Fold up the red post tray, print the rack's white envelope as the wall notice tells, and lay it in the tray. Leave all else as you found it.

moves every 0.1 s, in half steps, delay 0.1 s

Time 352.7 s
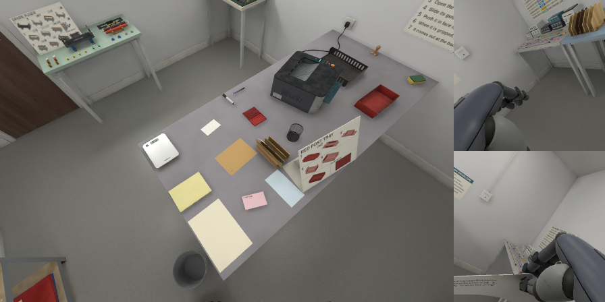C561 R594674119558572538564430532000t513540625i522551626m504551626r488547622l473548610e531729065 L565700203535594496407534484096t515513623i521394624m504394626r488393622l472396602e483730196

hold
hold
L500500502
hold
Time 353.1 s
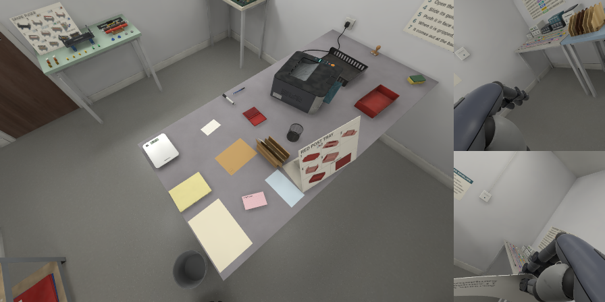C561 R594674118559571538564430532000t513540625i522551626m504551626r488547622l473548610e531729065 L565700202535594496407534484096t515513623i521394624m504394626r488393622l472396602e484730196

hold
hold
hold
hold
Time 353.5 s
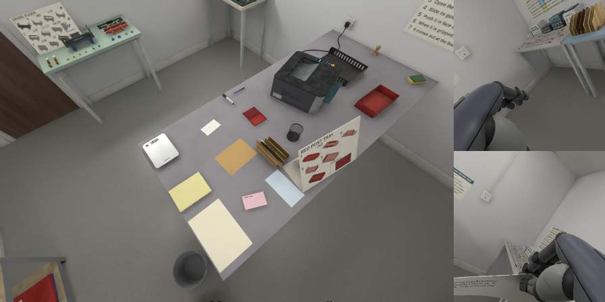C561 R594674119559571538564430532000t513540625i522551626m504551626r488547622l473548610e531729065 L565700202535594496407534483096t515513623i521394624m504394626r488393622l472396602e483730196

hold
B501500500
B503500500
B506500500
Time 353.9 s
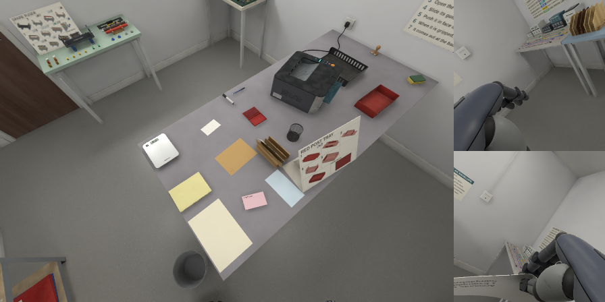C561 R594674120558571539564430532000t513540625i522551626m504551626r488547622l473548610e532729066 L565700203535593496408534483096t515513623i521394624m504394626r488393622l472396602e484730197

B510500500
B513500499
B517500497
B520500497
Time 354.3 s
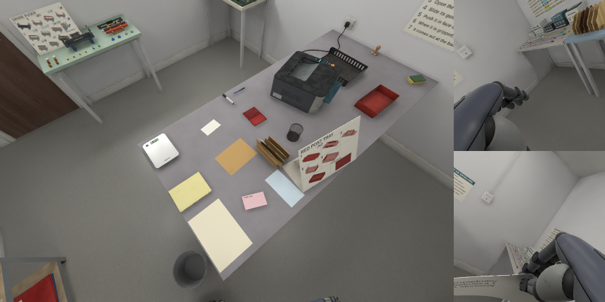C561 R600674123558571539564430533000t513540625i522551626m504551626r488547622l473548610e538729068 L569700206535593496408534482096t515513623i521394624m504394626r488393622l472396602e488730199

B524500497
B527500497
B530499496
B533499496
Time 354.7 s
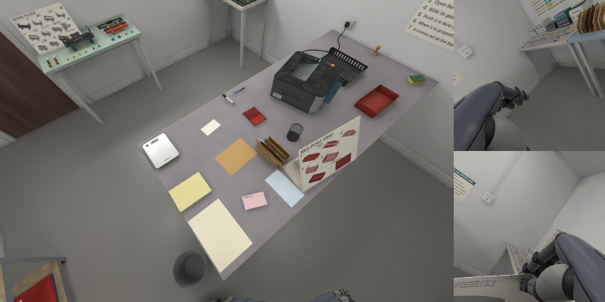C561 R611674128558571540563430534000t513540625i522551626m504551626r488547622l473548610e549729073 L579700211535593497408534481096t515513623i521394624m504394626r488393622l472396602e498730203

B537499498
B540499500
B543499501
B545499502
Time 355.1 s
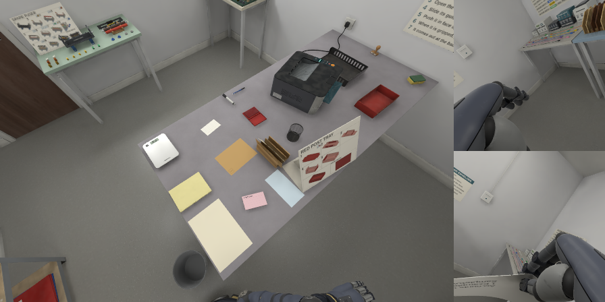C561 R627674134557571540563430534000t513540625i522551626m504551626r488547622l473548610e566729079 L595700217535594497408534481096t515513623i521394624m504394626r488393622l472396602e514730209

B548499503
B551499504
B554499506
B556499507
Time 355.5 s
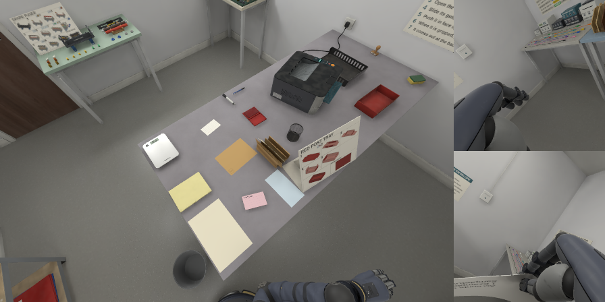C561 R645674142557571540563430534000t513540625i522551626m504551626r488547622l473548610e582729085 L613700224535593497408534480096t515513623i521394624m504394626r488393622l472396602e529730214

B558499508
B560500508
B562500509
B564500507
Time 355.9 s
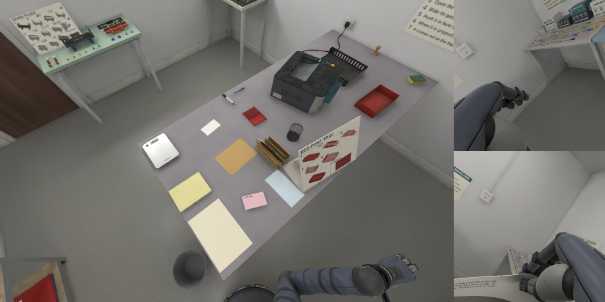C561 R673674156556571542562430536000t513540625i522551626m504551626r488547622l473548610e613729098 L638700237535594498409534478096t515513623i521394624m504394626r488393622l472396602e557730226

B566500507
B568500508
B569500508
B570500508
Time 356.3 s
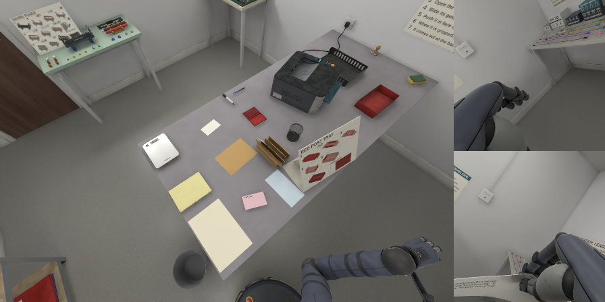C561 R697674168555571543561430537000t513540625i522551626m504551626r488547622l473548610e634729108 L661700249535594499409534476096t515513623i521394624m504394626r488393622l472396602e577730235

B572500509
B573500509
B573500509
B574500508
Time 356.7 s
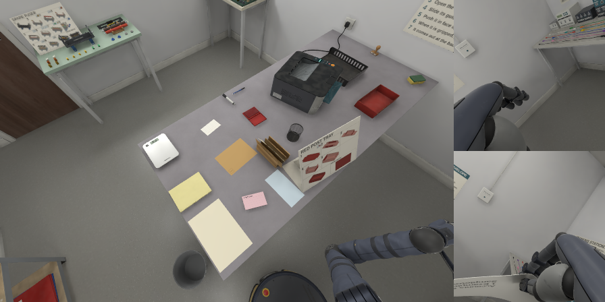C561 R729674186554571544560430539000t513540625i522551626m504551626r488547622l473548610e672729126 L691700266535594500410534474096t515513623i521394624m504394626r488393622l472396602e611730251

B575500509
B575501509
B575501509
B575500507
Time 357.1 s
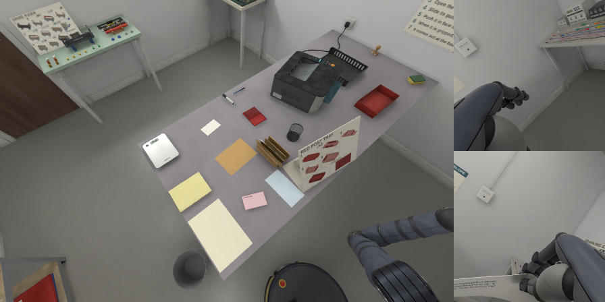C561 R759674203553571546559430540000t513540625i522551626m504551626r488547622l473548610e703729142 L719700282535594501410534471096t515513623i521394624m504394626r488393622l472396602e639730265

B575500506
B574501508
B574501509
B574501507
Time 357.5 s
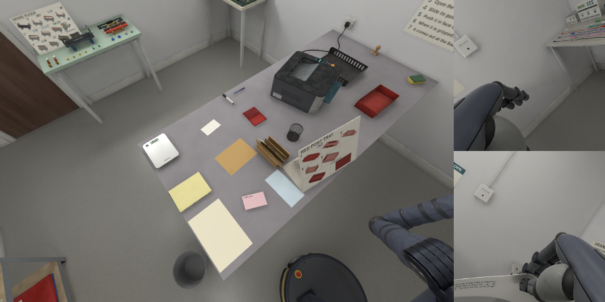C561 R788674221552571547558430542000t513540625i522551626m504551626r488547622l473548610e734729158 L746700299535594501411534469096t515513623i521394624m504394626r488393622l472396602e666730280

B573500506
B572500507
B570501508
B569501508
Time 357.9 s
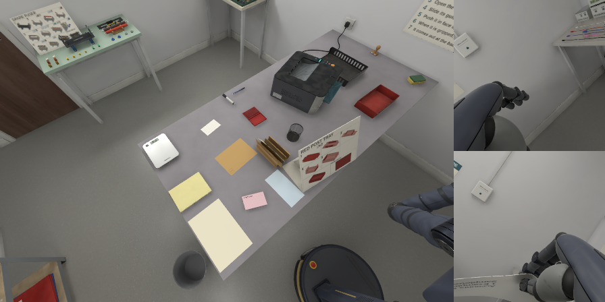C561 R813674236551571548558430543000t513540625i522551626m504551626r488547622l473548610e756729170 L769700313535594502412534468096t515513623i521394624m504394626r488393622l472396602e687730292

B568500506
B566500506
B564501507
B563501507
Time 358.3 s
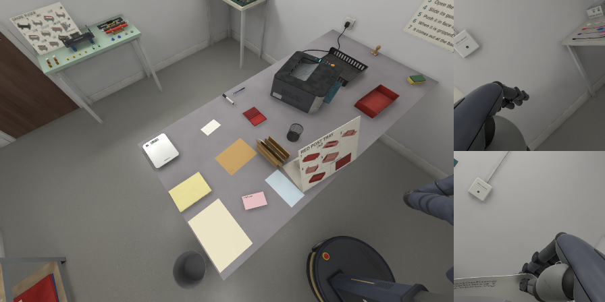C561 R838674253550572549557430544000t513540625i522551626m504551626r488547622l473548610e783729186 L793700329535594503412534466096t515513623i521394624m504394626r488393622l472396602e711730306

B561500505
B559500505
B556500506
B554500506
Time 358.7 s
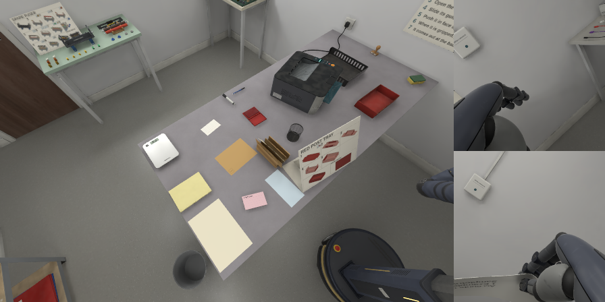C561 R863674271549572550556430545000t513540625i522551626m504551626r488547622l473548610e813729205 L817700346535594503413534464096t515513623i521394624m504394626r488393622l472396602e738730323

B551500506
B548500506
B546500505
B543500505
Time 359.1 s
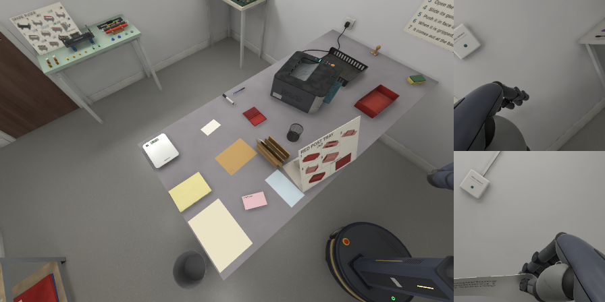C561 R879674283548572551555430546000t513540625i522551626m504551626r488547622l473548610e828729214 L831700357535594504414534463096t515513623i521394624m504394626r488393622l472396602e751730331

B540500505
B537500504
B534500504
B531500503
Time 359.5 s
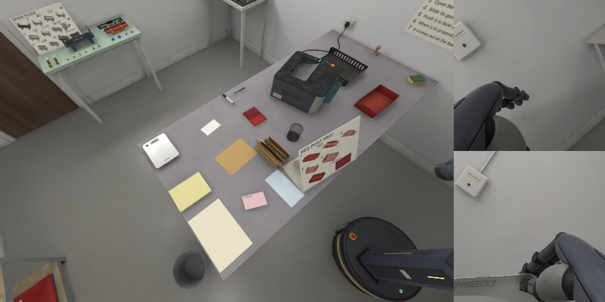C561 R895674294548572551554430547000t513540625i522551626m504551626r488547622l473548610e847729227 L846700368535594504414534462096t515513623i521394624m504394626r488393622l472396602e769730343

B528500503
B524500503
B521500503
B517500502
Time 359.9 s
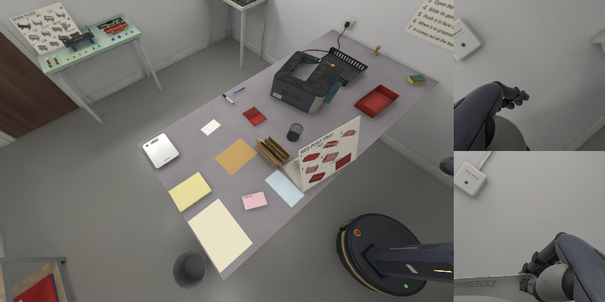C561 R903674301547572552554430547000t513540625i522551626m504551626r488547622l473548610e854729232 L854700374535594505414534461096t515513623i521394624m504394626r488393622l472396602e775730347

B514500501
B511500500
B507500500
hold
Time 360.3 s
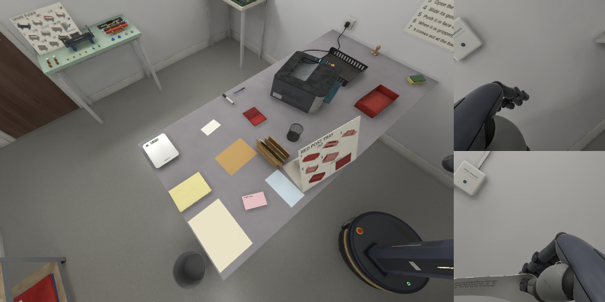C561 R908674305547572552554430547000t513540625i522551626m504551626r488547622l473548610e860729236 L858700378535594505415534460096t515513623i521394624m504394626r488393622l472396602e781730351

hold
B500500500
B502500502
B507500508
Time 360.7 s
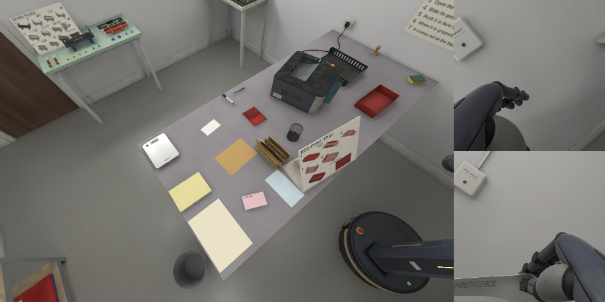C561 R908674305547571552554430547000t513540625i522551626m504551626r488547622l473548610e861729237 L858700378535593505415534460096t515513623i521394624m504394626r488393622l472396602e781730352

B514500516
B522500525
R503502505 L501502504 B529501533
B535501541
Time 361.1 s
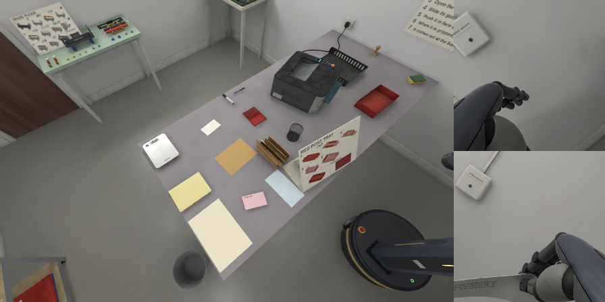C561 R911674316544571555551430550000t513540625i522550626m504551626r488547622l473548610e866729244 L857700386535593507417534456096t515513623i521394624m504394626r488393622l472396602e782730355

B541502547
R498500502 B547502553
L499502504 B553503558
B558503563
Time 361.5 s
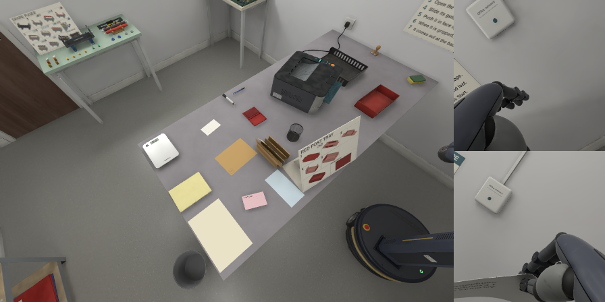C561 R917674352534571561541430558000t513540625i522550626m504551626r488547622l473548610e887729276 L851700412533593513426534442096t515513623i521394624m504394626r488393622l472396602e783730369

B561504568
R499500504 B564504572
B567505574
L498500500 B569505576
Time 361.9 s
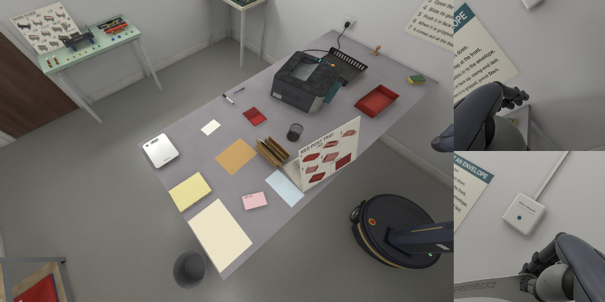C561 R915674399519571567528430566000t513540625i522550626m504551626r488547622l473548610e903729317 L838700443529594520441534427096t515513623i521394624m504394626r488393622l472396602e781730385

B570505577
B571505577
B571506578
B570506577
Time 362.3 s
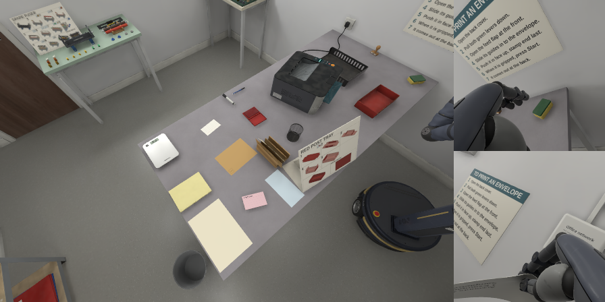C561 R905674442505571570513430571000t513540625i522550626m504551626r488547622l473548610e909729353 L820700469524594526457534416096t515513623i521394624m504394626r488393622l472396602e777730398

B568505573
B565505569
B562505568
B558504563
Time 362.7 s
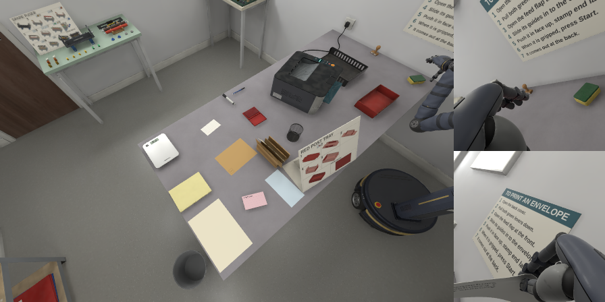C561 R882674486488572569496430572000t513540625i522550626m504551626r488547622l473548610e907729401 L794700492518594530478534409096t515513623i521394624m504394626r488393622l472396602e768730413

B553504557
B548503552
R501498496 B543503545
L502498498 B537502539
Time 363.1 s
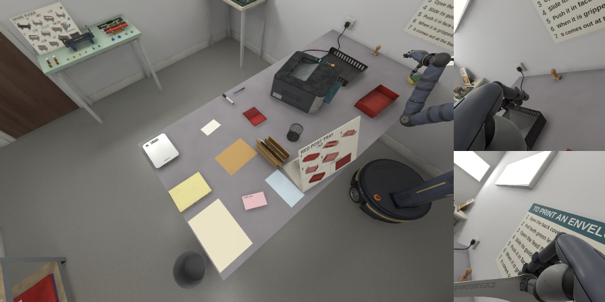C561 R856674518475572565483430570000t513540625i522550626m504551626r488547622l473548610e895729444 L768700507512594533496534406096t515513623i521394624m504394626r488393622l472396602e756730426

B530502532
B523502525
B516501516
R505498495 L503498497 B509501508
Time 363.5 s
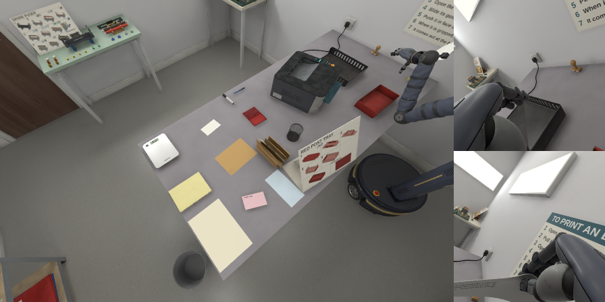C561 R843674530470572563477430568000t513540625i522550626m504551626r488547622l473548610e888729460 L756700512509594534504534406096t515513623i521394624m504394626r488393622l472396602e751730430

B503501505
R503498497 B500501512
B499501526
R494500499 L495500497 B500501542
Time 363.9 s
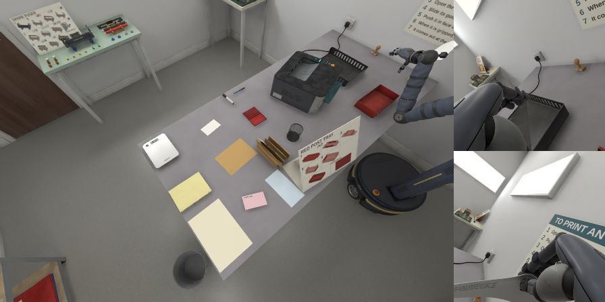C561 R839674530468571562475430567000t513540625i522550626m504551626r488547622l473548610e885729462 L753700509507594534507534406096t515513623i521394624m504394626r488393622l472396602e750730428

B500501553
L496500499 B500501561
B500501568
R500498498 B500501572
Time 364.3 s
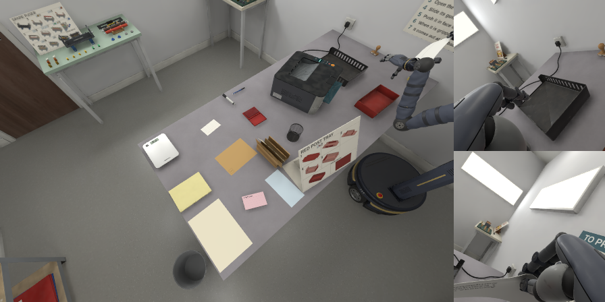C561 R813674529457571555463430561000t513540625i522550626m504552626r488547622l473548610e871729470 L732700493501594535524534409096t515513623i521394624m504394626r488393622l472396602e745730412

B499501572
B499501571
B499501567
B499501559
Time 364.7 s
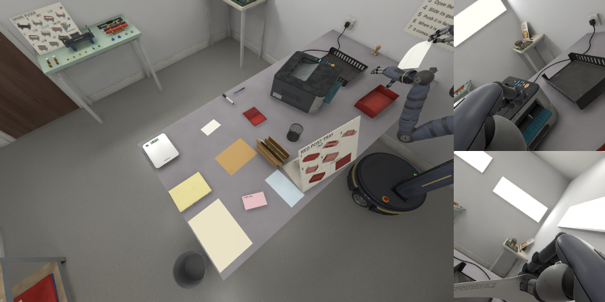C561 R783674521446571545450430552000t513540625i522550626m504552626r488547622l473548610e853729477 L712700468494594535543534416096t515513623i521394624m504394626r488393622l472396602e742730392

B499501549
R504500501 B499501538
B499501525
L502500502 B500501511
